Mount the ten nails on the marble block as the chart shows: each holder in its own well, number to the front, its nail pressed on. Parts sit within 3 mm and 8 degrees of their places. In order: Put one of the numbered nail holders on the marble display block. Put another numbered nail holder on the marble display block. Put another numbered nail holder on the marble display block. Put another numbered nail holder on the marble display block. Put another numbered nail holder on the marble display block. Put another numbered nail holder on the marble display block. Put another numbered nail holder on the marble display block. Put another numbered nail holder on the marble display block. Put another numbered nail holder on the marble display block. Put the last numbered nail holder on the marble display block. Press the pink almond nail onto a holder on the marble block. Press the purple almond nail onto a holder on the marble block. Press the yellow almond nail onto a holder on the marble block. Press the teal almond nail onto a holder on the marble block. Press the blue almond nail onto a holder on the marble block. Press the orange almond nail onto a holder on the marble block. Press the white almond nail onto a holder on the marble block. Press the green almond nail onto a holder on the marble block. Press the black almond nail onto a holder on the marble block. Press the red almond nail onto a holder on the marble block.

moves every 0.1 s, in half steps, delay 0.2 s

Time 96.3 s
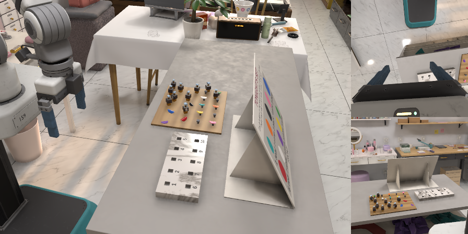C535 R441613403500600500527500596110e382502454

hold
B503500503
B512500512
B523501525
R506502501 B533501538
B539501547
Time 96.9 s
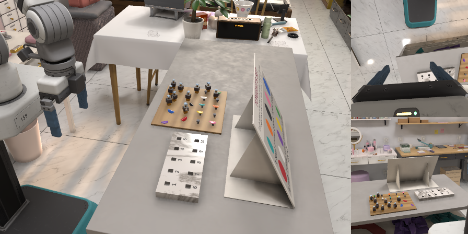C535 R444612403500600500526500597110e384502453

R500500500 B542502554
B540503556
B534503551
B524503539
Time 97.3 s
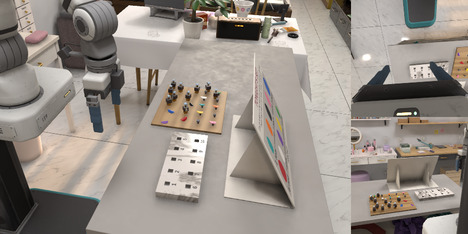C535 R466613409500600500516500599110e401502453

B512505520
hold
R494498499
R496498498
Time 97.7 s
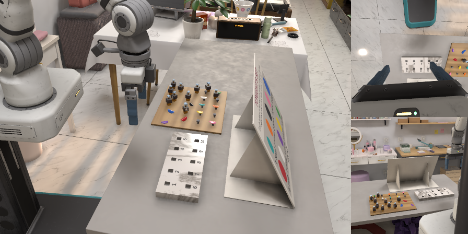C535 R481613416499600500508500600110e413502455

hold
hold
hold
R502500510500502500500 B500500500
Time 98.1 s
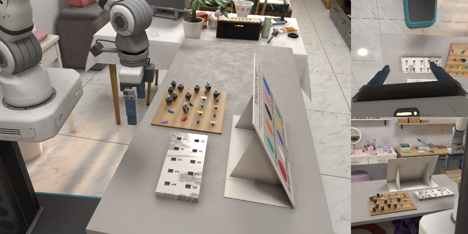C535 R480613416500600500508500600110e413502455

R506504523500504500500
R512506555500506500500
R518510585500510500460
R525514611500512500460
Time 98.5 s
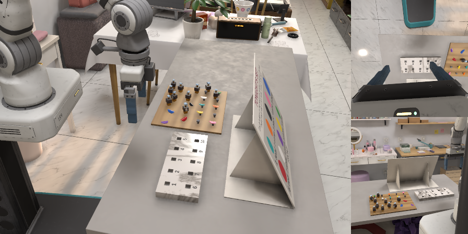C535 R480613419500600500510500600110e413502456

R529518624500512500460
R531520630500512500500
R530520632503512499500
R530520632503512499500
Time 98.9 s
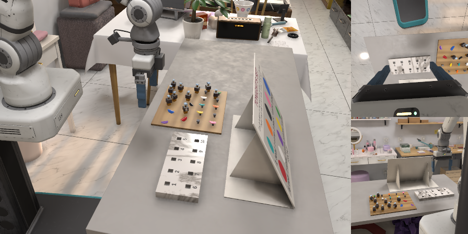C535 R486616442499600499518501598110e414501462

R528520631503512499460
R530522632503512499460
R530524632501512498460
R530526632500512500460
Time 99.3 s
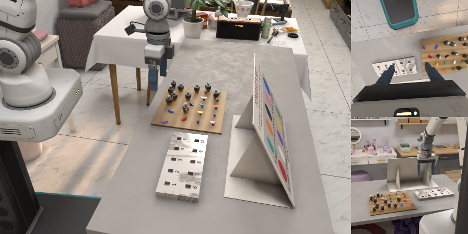C535 R491620465499600499525501597082e419503469

R530528632502512501467
R531530630503512499500
R530532627503512499500
R529534629503512499500
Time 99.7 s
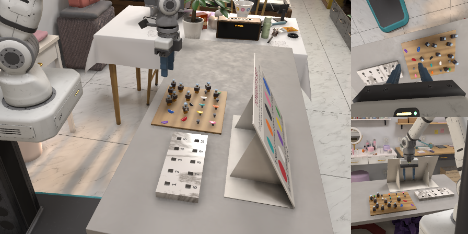C535 R498626496499600499535501594042e427506479

R530538627503512499500
R530544627501512498500
R528550622500512500500
R527560612502512501500
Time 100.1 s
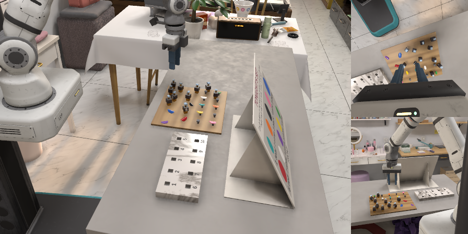C535 R504633522500600500542500591031e437514492

R524568595503512499500
R517570564501510498500
R508564533501508498500
R504544511
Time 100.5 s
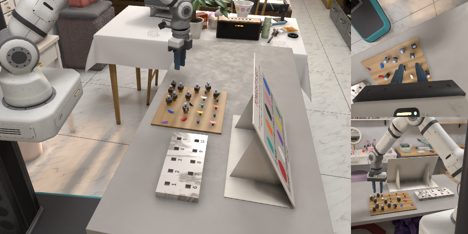C535 R509646543500600500550500587031e446525506

R502522501502502501500
R500508500
hold
R500502500
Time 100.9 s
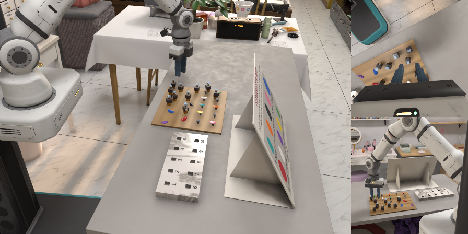C535 R509654546500600500552500585031e450532510

hold
hold
R501516494
R504534488
R504556488
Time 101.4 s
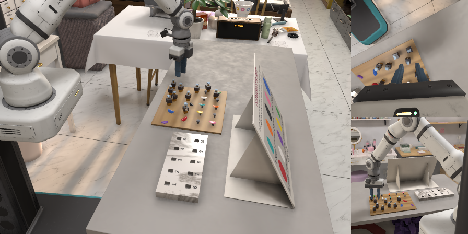C535 R509654546500600500552500585031e451532510

R504566493
R502558496
R501540498
R500518500
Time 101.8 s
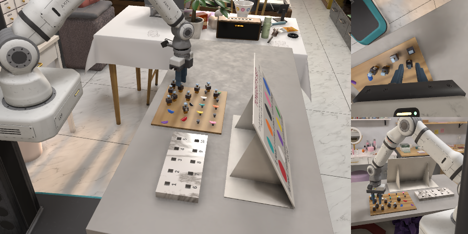C535 R510666544499600500552500585031e455538512

R498506499
R500500500
R500500500500500500482
hold
hold
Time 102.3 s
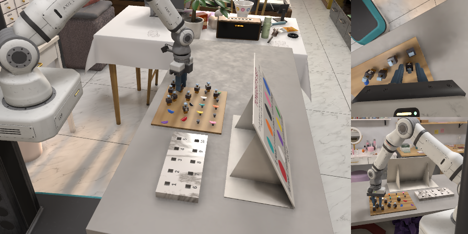C535 R510670544500600500552500585031e457541513

hold
hold
hold
hold
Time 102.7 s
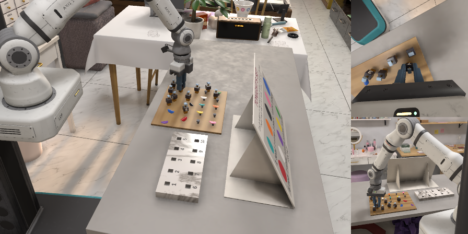C535 R510670544500600500552500585018e457541513

hold
R500488500
R499474497
R500444482500504500500
R502422461500514500500
R504426421500538500500
R505450384500562500500
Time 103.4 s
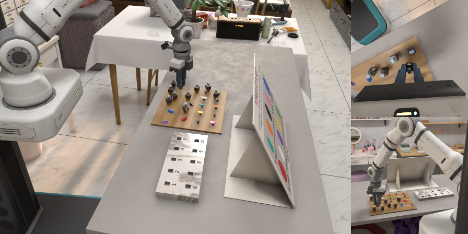C535 R510665542500600500553500585018e455537511

R506476362500580500500
R507490356500586500500
R506498355497588501500
R506500355497590501500
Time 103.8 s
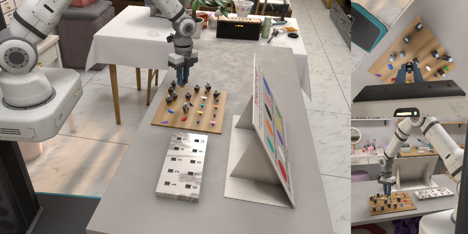C535 R511653521500600501582499558018e451527497

R506502355500590500500
R506500355500588500500
R507498356498588499500
R507500356497588501500
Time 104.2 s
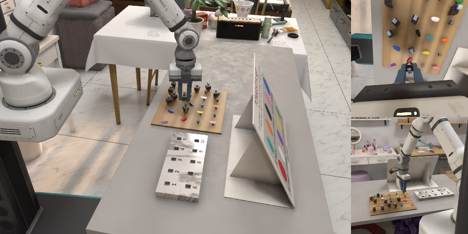C535 R512653492500600501600500498018e452523482

R507500356499590502500
R506500355500590500500
R506500355498588499500
R505502357498588499500
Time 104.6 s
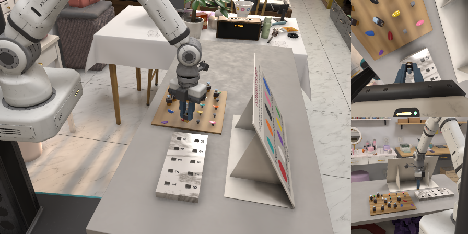C535 R514653462500600501579501439018e453524466

R506508362499588502500
R508516372499586502500
R506530403498574499500
R503538436498558499500
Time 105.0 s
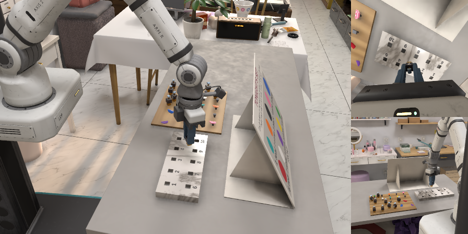C535 R515653436500600501534501406018e454527451

R502532470498534499500
R503520490498514499500
R500510500
R499504502500500500500
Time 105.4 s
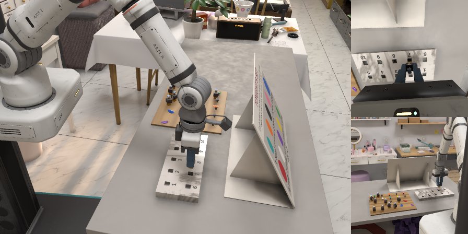C535 R516660418500600500485500401018e457533442

hold
hold
hold
R499502502
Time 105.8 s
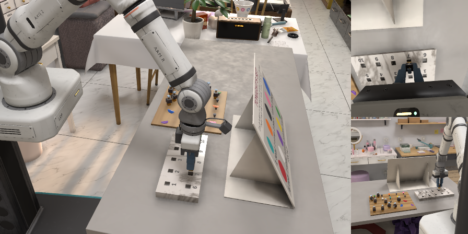C535 R516662418500600500483500401018e457534442

R501506503
R501512503
R499516502
R499518502
R500520500
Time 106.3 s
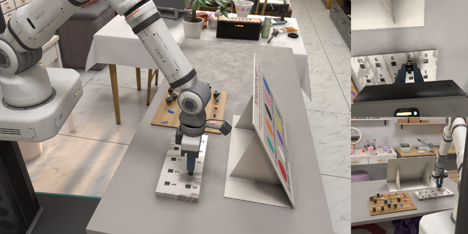C535 R516663418500600500483500401018e458535442

R500520500
R500518500
hold
hold
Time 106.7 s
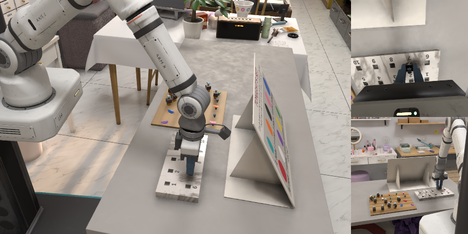C535 R516667418500600500484500401018e460537441

hold
hold
R500498500500500500513
hold
hold
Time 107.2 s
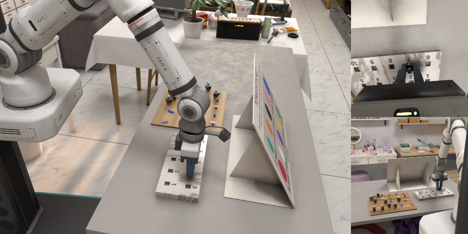C535 R516668418500600500484500401018e460538441

R500500500
hold
hold
hold
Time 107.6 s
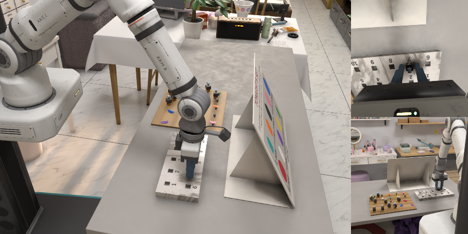C535 R516668418500600500484500401031e460538441

hold
R500494500
R499484502
R497464510500494500500
R494448526500484500500
R490448551500458500500
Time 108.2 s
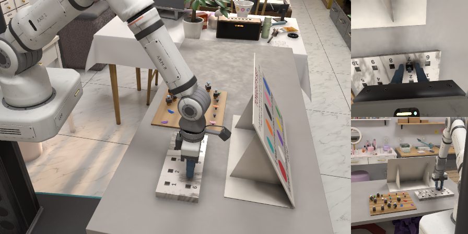C535 R516667418500600500484500401031e460537441

R487460574500432500500
R484476586500414500500
R484486590500406500500
R484494590500402500500
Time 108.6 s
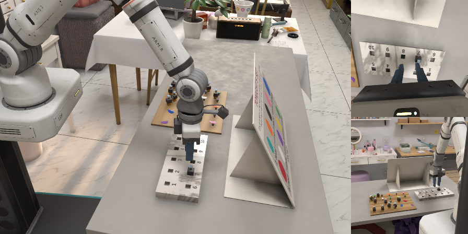C535 R514657428500600500511500401031e455529448

R484498590500402500500
R483500592501402503500
R483500592501402503500
R483500592500402500500
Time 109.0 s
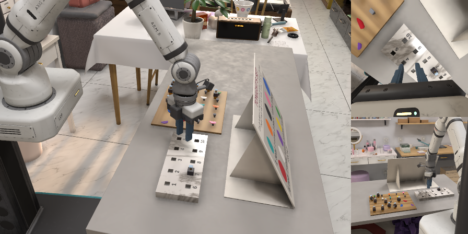C535 R511656446501600500572499430031e453524458

R481500591500402500500
R484500590500402500500
R486500591502404501500
R484500590502404501500
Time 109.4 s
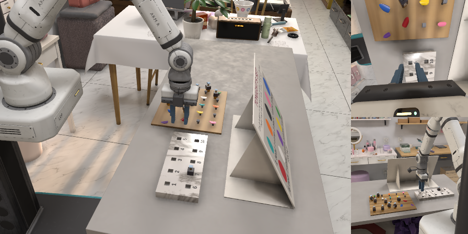C535 R508656463500600499599500484031e452522468

R481498591502402501500
R483498592500402500500
R483500592500402500500
R484502590500402500500
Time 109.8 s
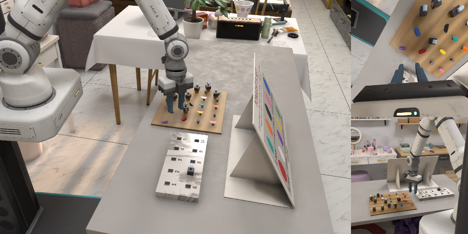C535 R504656481500600500586500551031e450521478

R484502590502402501500
R485506589502404501500
R484510581500406500500
R488516563500418500500
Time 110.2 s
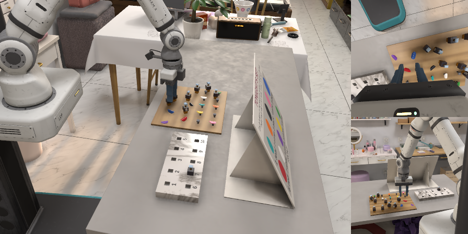C535 R500656503500600500524500597031e448521489

R491518545500436500500
R495516522502462501500
R498512508
R500506500501496498500
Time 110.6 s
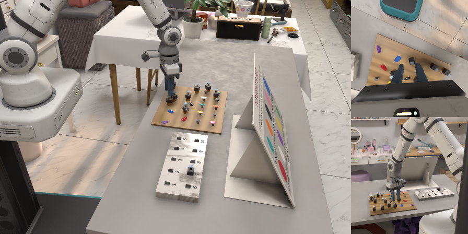C535 R498659516500600499467501594031e448524497

hold
R500500500500500500500
hold
hold
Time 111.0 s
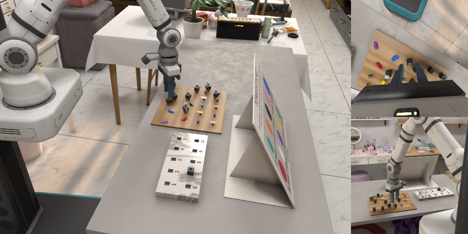C535 R498661517500600500460500591031e449524498

hold
R500510500
R500520500
R500532500500498500500
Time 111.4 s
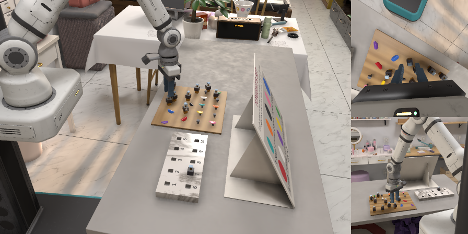C535 R498661517500600500460500592031e449525498

R500536500
R500530500
R500520500
hold
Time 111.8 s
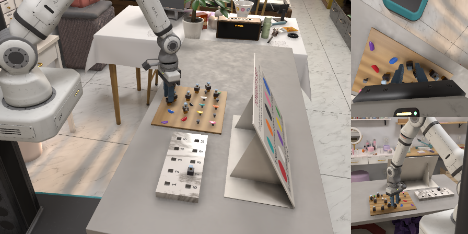C535 R498667517500600500459500591031e453528499

hold
R500500500
R500500500500500500483
hold
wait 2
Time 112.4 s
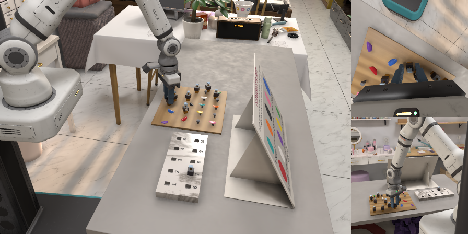C535 R498669517500600500459500591031e454530499

hold
hold
R500500500500500500495
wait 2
R500490500
R499478497
R499448488500506500500
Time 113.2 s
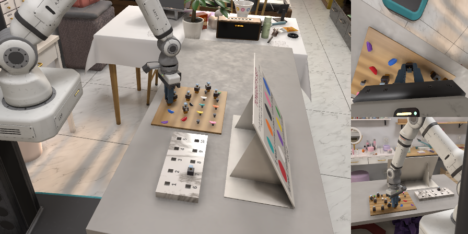C535 R498669517500600500459500591018e454530499

R501426471500514500500
R504428435500538500500
R506448398500564500500
R510472377500582500500
